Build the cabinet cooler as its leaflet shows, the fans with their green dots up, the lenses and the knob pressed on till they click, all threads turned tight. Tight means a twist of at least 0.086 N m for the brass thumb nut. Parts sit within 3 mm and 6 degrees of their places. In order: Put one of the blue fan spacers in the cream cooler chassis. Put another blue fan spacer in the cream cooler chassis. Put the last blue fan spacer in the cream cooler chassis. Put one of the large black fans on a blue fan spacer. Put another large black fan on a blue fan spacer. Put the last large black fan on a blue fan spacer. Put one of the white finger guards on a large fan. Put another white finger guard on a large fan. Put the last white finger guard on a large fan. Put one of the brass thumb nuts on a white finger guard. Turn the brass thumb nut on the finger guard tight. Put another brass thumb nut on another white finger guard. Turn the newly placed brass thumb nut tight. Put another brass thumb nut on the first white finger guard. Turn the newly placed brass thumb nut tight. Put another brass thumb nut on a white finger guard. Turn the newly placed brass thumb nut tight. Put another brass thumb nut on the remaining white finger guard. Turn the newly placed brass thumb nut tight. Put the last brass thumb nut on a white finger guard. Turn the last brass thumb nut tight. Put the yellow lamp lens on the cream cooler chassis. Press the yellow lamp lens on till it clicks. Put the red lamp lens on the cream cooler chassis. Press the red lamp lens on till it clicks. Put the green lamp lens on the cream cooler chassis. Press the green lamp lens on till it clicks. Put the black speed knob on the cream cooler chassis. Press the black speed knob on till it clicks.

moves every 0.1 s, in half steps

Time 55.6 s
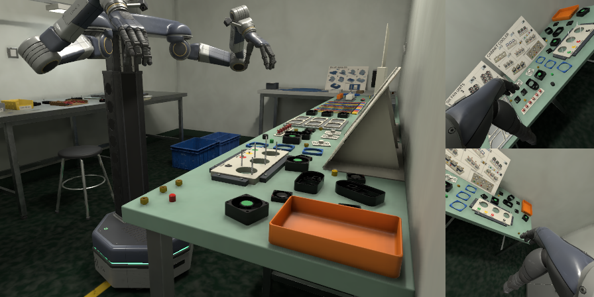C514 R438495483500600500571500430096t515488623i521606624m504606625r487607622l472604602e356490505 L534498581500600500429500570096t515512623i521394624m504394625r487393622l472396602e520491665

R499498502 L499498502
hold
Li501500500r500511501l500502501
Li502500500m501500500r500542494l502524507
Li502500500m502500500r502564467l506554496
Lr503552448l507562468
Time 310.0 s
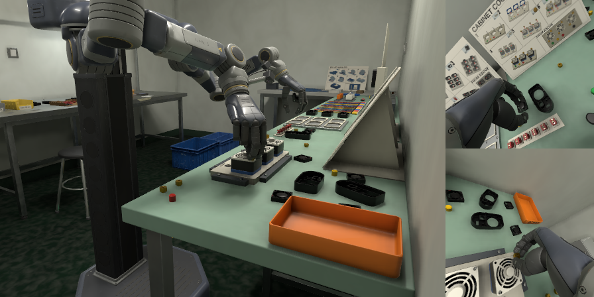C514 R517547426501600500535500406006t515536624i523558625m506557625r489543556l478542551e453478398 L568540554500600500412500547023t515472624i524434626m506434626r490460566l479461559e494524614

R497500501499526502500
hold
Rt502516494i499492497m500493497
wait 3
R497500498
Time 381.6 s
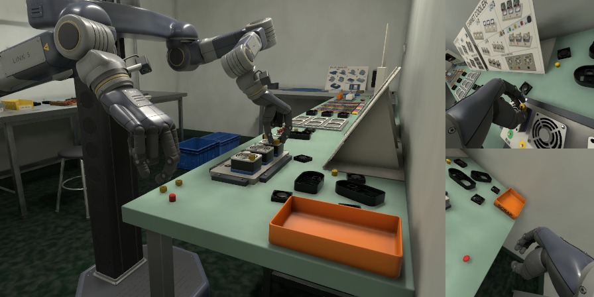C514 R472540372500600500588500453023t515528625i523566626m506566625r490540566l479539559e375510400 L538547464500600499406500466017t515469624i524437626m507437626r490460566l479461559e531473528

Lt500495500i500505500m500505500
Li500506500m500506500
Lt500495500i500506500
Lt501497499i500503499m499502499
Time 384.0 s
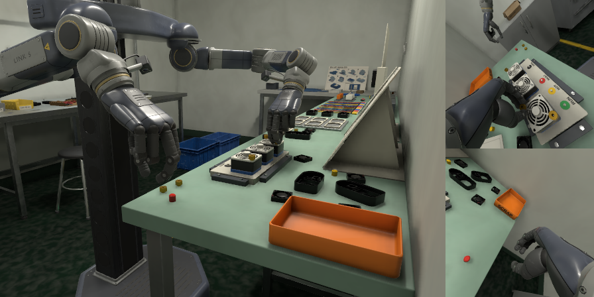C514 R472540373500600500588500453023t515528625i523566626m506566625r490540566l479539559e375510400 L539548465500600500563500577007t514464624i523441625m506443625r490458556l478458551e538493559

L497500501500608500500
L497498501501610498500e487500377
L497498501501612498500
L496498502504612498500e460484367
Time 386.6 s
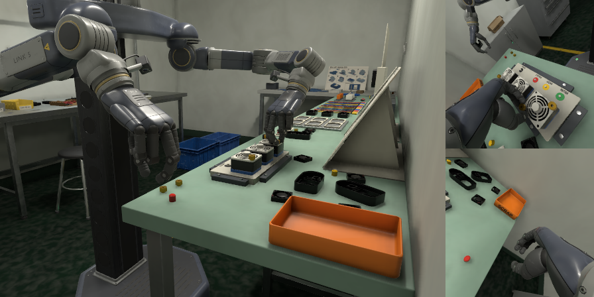C514 R472540373500600500588500453023t515528625i523566626m506566625r490540566l479539559e375510400 L538548465501600501566499575016t515469624i524438625m506437625r490460565l479462558e538494556

L497496501497402501500r500500501l500499501e494442573
L498496503497414501500
L498498503497428501500e489422519
L499500502498438499500l500500501
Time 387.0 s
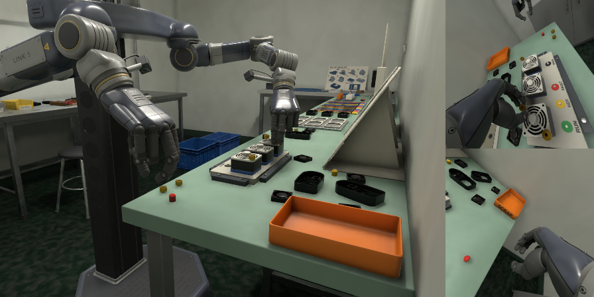C514 R472540373500600500588500453023t515528625i523566626m506566625r490540566l479539559e375510400 L538548465500600500506500600016t515469624i524438625m506437625r490460566l479461559e536479566

L499500502500442500500
L496498502499444502500e487440477
L496498502499444502500e495474479
L496500502500444500500e504506483
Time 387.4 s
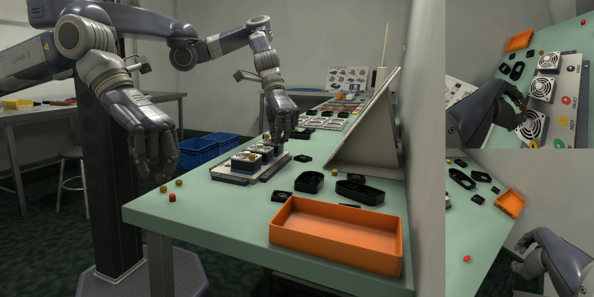C514 R472540373500600500588500453023t515528625i523566626m506566625r491540566l478539559e375510400 L538548465500600500463500593016t515469624i524438625m506437625r490460566l478461559e534466562

L499498502498442499500e507520478
L502498501498430499500
L500498500500416500500
L498498499500404500500e497500411
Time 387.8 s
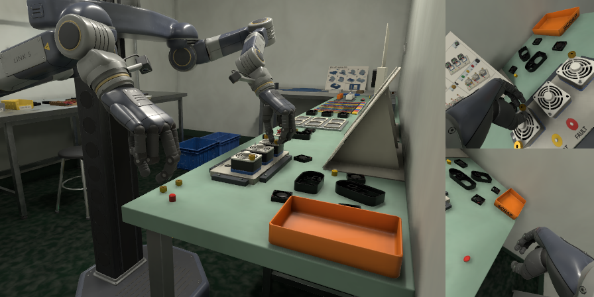C514 R472540373500600500588500453023t515528625i523566626m506566625r490540566l479539559e375510400 L538548465500600500421500562016t515469624i524438625m506437625r490460566l479461560e535469554

L497498501500396500500e490502397
L499498502500390500500
L498500503500390500500e480522397
L495500504502412501500
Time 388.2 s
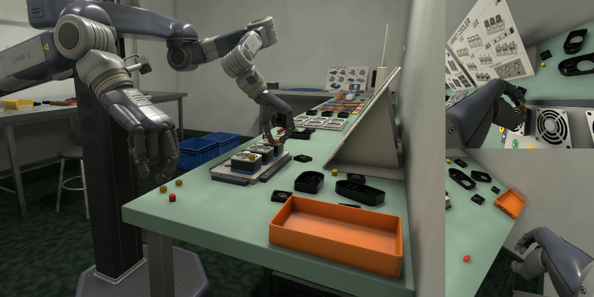C514 R472540372500600500588500453023t515528625i523566626m506566625r490540566l479539559e375510400 L538547464500600499401500485016t515469624i524438625m506437625r490460566l479461560e533471532

L495500504503454499500
hold
L499500504
hold
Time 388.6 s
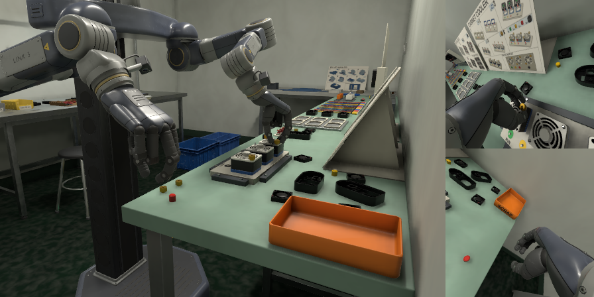C514 R472540373500600500588500453023t515528625i523566626m506566625r490540566l479539559e375510400 L538547465501600500406501466016t515469624i524438625m506437625r490460566l479461560e531473527

Lt500497500i500505500m500504500
hold
Li500503500m500504501
Lt500497500i500499499m500504500
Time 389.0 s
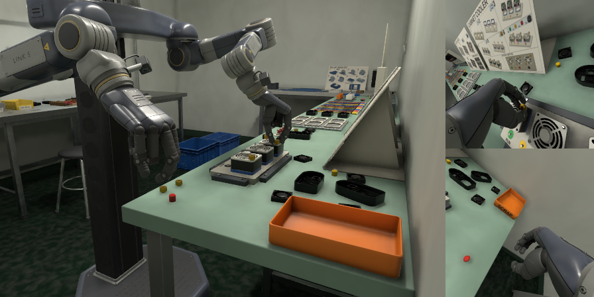C514 R472540373500600500588500453023t515528625i523566626m506566625r490540566l479539559e375510400 L538547465501600500406501466011t515466624i524440626m506441626r490460566l479461560e531473527

Lm500503500
Lt500499500i500502499m500501499
Lt501494498i499507499m500504498r500500499l500500499
Lt501487496i498510498m500508496r500500497l501500497
L499500502499520502500t501486495m500509496
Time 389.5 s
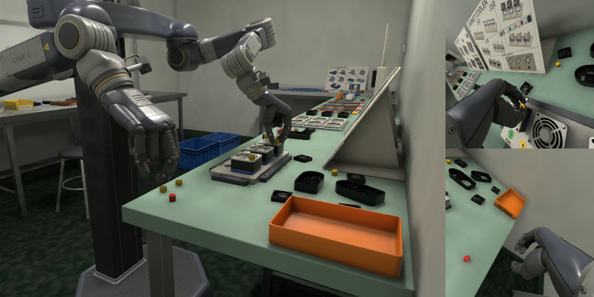C514 R472540373500600500588500453023t515528625i523566626m506566625r490540566l479539559e375510400 L538547465501600500406501466008t515464624i524441626m506442625r490460565l479461558e531473527

L501500503499564502500i498509497r500500497l501499497e511480551
L501498503500598500500t502485495i498509497m499510496r500500497l501499497
L501498503500608500500t501487495i499508497m499508497r500500497e515480595
L500498500500608500500t500486495r500500497l500500498
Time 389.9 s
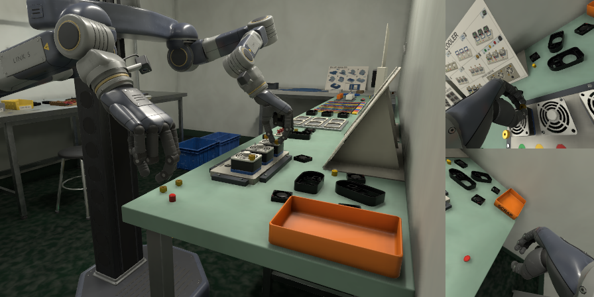C514 R472540373500600500588500453023t515528625i523566626m506566625r490540566l479539559e375510400 L538548465500600500404500529006t517464624i524442625m506444625r490460561l479460555e534469543

L499498502500606500500t499487495m500505497r500500497l500500498e507500599
L497500501499598502500t499485494i498508497m500506497l500500498e498490578
L497500501497580501500t499487496i498507498m500505498r500499498l500499498
L497498501497566501500t498488496
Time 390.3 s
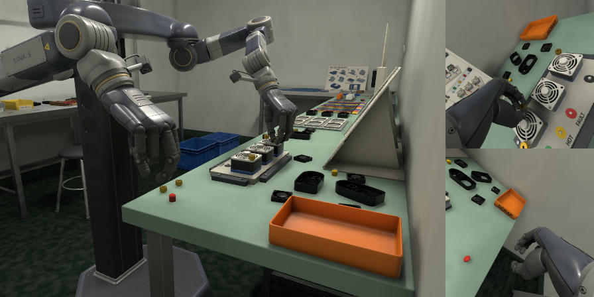C514 R472540373500600500588500453023t515528625i523566626m506566625r490540566l479539559e375510400 L538548465500600501447499585005t517464623i524442625m506444625r491460558l479460552e534468560

L497498501500562500500r499499499
L498498499498544499500t498487495i499508497m500506497r499499499l500499499e505526518
Lt498489496i499507498m500504498
L497498501500504500500t498488496r500499499
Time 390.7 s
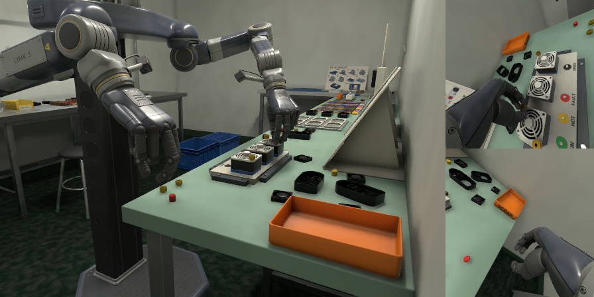C514 R472540373500600500588500453023t515528625i523566626m506566625r490540566l479539559e375510400 L538548465500600500475500597006t517464624i524442625m506445625r490459557l478459551e535472565

Lt498486495i499507498m500504498r500499499
Lr500498499
Lt497487495
L497500501500518500500
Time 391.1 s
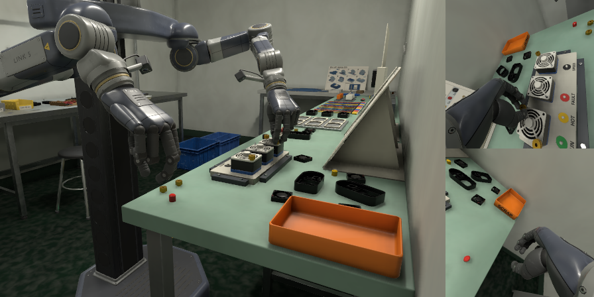C514 R472540373500600500588500453023t515528625i523566626m506566625r490540566l479539559e375510400 L538547465500600500476500597005t516464624i524443626m505445625r490457556l478458551e535472565

L497500501500544500500i498506498e512576518
L499498502500558500500t498488496e513612513
L499498502500564500500e507622497
L497498501501578498500t498487495e501618467
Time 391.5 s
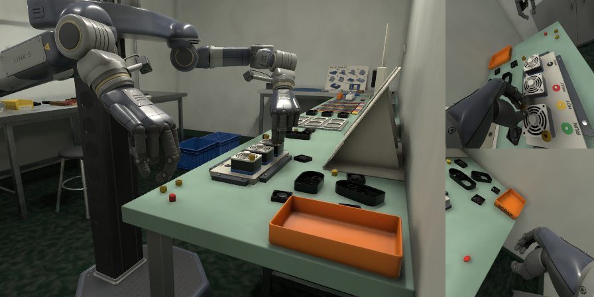C514 R472540373500600500588500453023t515528625i523566626m506566625r490540566l479539559e375510400 L538547465500600500515501599006t516464624i524442626m505445625r490457556l478458551e537493567

L497500501501588498500
L497498501500564500500
L497498501500526500500
Lt496486495i499508497
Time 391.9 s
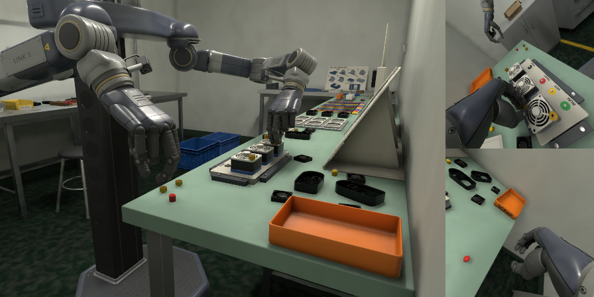C514 R472540373500600500588500453023t515528625i523566626m506566625r490540566l479539559e375510400 L539548465500600499555501583006t517465624i524442626m505445625r490457556l478458551e537503559

L496498502t496485495
L496498502502504501500
L499498502503538499500
L499500502501582498500t496487495i498507497e502492412
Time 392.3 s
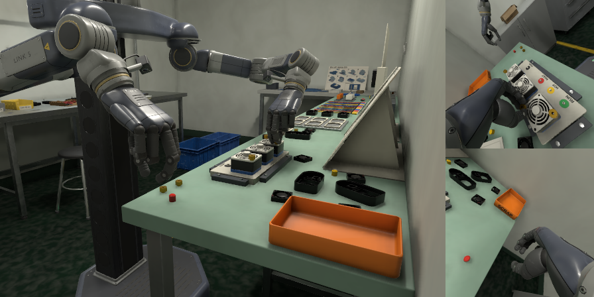C514 R472540373500600500588500453023t515528625i523566626m506566625r490540566l479539559e375510400 L539547465500600499565501576005t516464624i524442626m505445625r490457556l478458551e537503556

L497500501501606498500
L497498501501608498500
L497498501503574499500
L496498502503530499500t494485494i498510496
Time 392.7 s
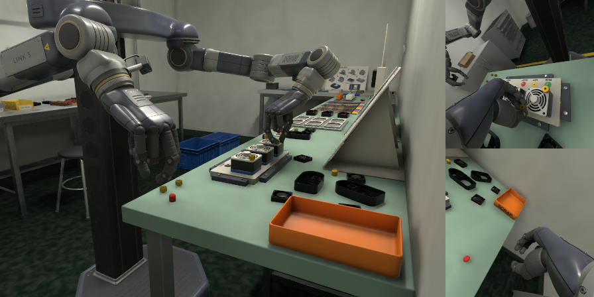C514 R472540372500600500588500453023t515528625i523566626m506566625r490540566l479539559e375510400 L539548464500600499599500517006t517464624i524441625m505446624r490457556l478458551e535500534

Lt494484494m501502499e498490489
Lt494483493i498511496
Lt499483494
Lt502487496i498510497
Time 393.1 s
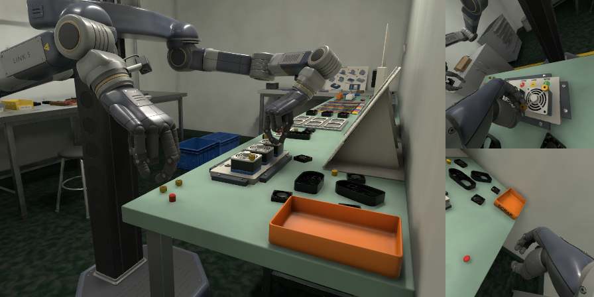C514 R472540372500600500588500453023t515528625i523566626m506566625r490540566l479539559e374510400 L539548464500600499599500514004t511463623i524441625m506447624r490457556l478458551e535499533

Lt501494499i499504499m500501500
Lt500501500i500499500m500499500
Lt500502500i500498500m500498500
L498498506t500503500i500497500m500496500
Li500497500
Lt500501499i500499499m500497500
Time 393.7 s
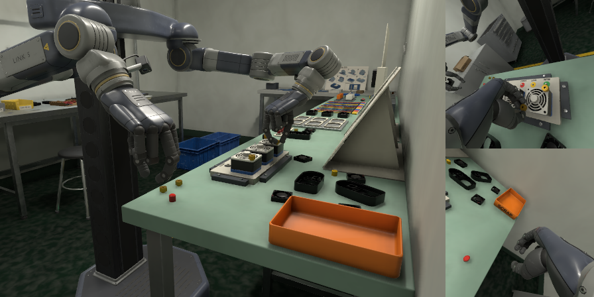C514 R472540372500600500588500453023t515528625i523566626m506566625r490540566l479539559e375510400 L538547464500600500599500514011t511467624i524438626m506444624r490457556l478458551e535499533

L499498504500500500500m500498500
L499500504500496500500t500499500
L499500504500462500500
L499500504500418500500t500499500i500500501e516522586
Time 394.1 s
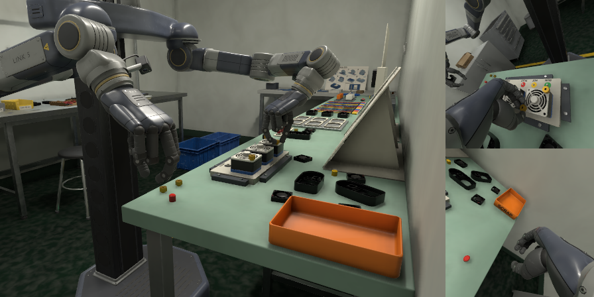C514 R472540372500600500588500453023t515528625i523566626m506566625r490540566l479539559e375510400 L538548464500600500597500526012t511467623i524438625m506442624r490457556l478458551e536500537

L499498504500396500500m500501500
L499498504498392499500e504510612
L498498503497396501500
L498498503497402501500e498470578
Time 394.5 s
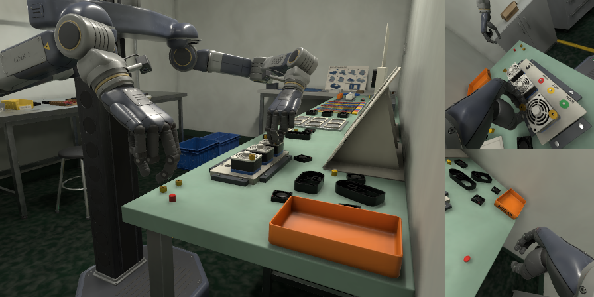C514 R472540373500600500588500453023t515528625i523566626m506566625r490540566l479539559e375510400 L538548465500600501550499587011t511466623i524438626m506441625r490457556l478458551e537502560

L499498502497410501500
L498498503497420501500m500502499e499446530
L496498502498428499500
L496500502500428500500m500502499e503478499
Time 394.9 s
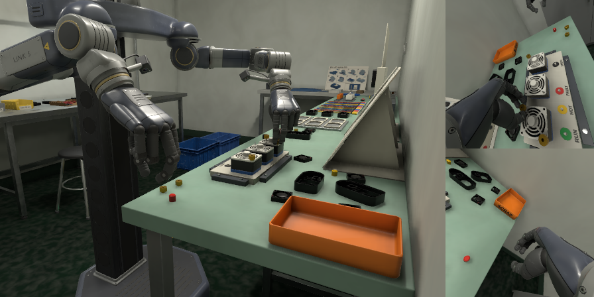C514 R472540373500600500588500453023t515528625i523566626m506566625r490540566l479539559e375509400 L538547465500600500490500599011t511466623i524438626m506442625r490457556l478458551e537490569

Re502502497 L496500502500426500500e502524487
L497498501500422500500e503554471
L499496502498438499500m499504498e501552467
L499498502498470499500
